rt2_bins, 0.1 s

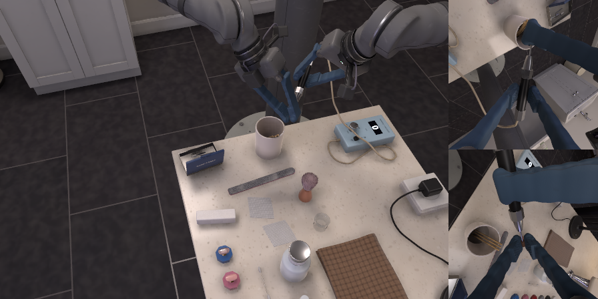R 540 114 930, 5 58 -81, 16 80 58, 4. L 445 118 961, -22 -54 -81, 14 -84 53, 17. Camera 1153 206 1611, -55 -23 -80, -36 93 -2

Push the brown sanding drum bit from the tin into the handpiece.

0 127 128 128 128 128 128 255 128 128 128 128 128 128 255
